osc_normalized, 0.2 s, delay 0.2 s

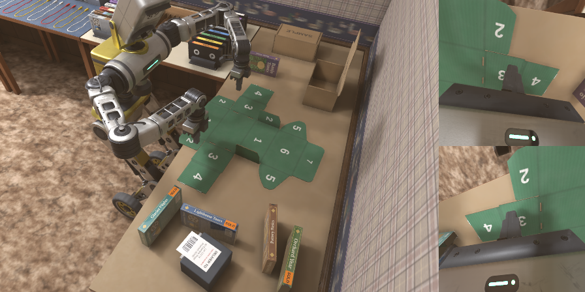R 372 -119 81, 1 0 -100, 4 100 0, 0. L 385 264 80, 1 0 -100, 4 100 0, 0. Base. Camera 790 -851 1009, -26 61 -75, 90 44 4

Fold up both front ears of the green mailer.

[-0.021, -0.001, -0.003, 0.000, 0.000, 0.000, 1.00, -0.019, 0.006, -0.003, 0.000, 0.000, 0.000, 1.00, 0.000, 0.000, 0.000]
